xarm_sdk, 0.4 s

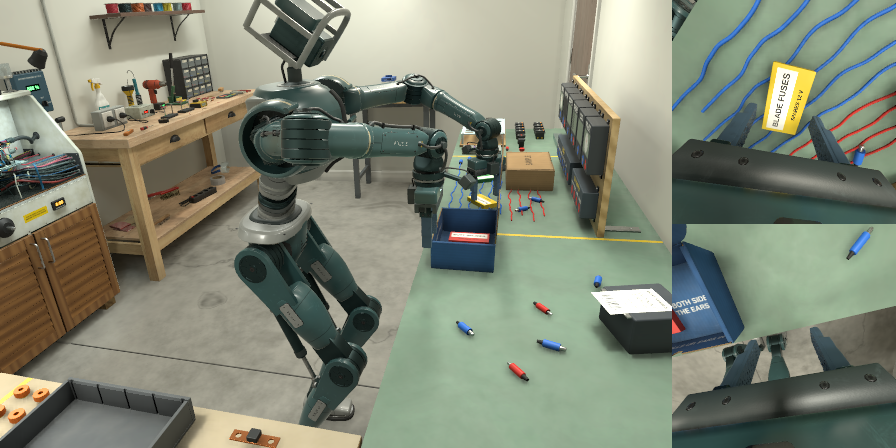R 405 -254 136, 1 -1 -100, -4 -100 1, 68. L 523 295 38, 0 0 -100, 82 57 0, 70. Base. Camera 515 -1283 607, -28 88 -39, 96 27 -8
right.set_servo_cartesian([405.3, -254.4, 136.4, 179.4, -0.4, -2.1])
right.set_gripper_position(525)
left.set_servo_cartesian([523.4, 294.7, 37.5, -179.9, -0.1, 125.0])
left.set_gripper_position(545)
base.move(0.0, 0.0, 0.0)

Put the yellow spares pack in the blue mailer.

right.set_servo_cartesian([405.1, -254.3, 136.5, 179.4, -0.4, -2.1])
left.set_servo_cartesian([523.5, 294.4, 15.0, -180.0, 0.0, 124.9])
base.move(0.1, 0.0, 0.0)
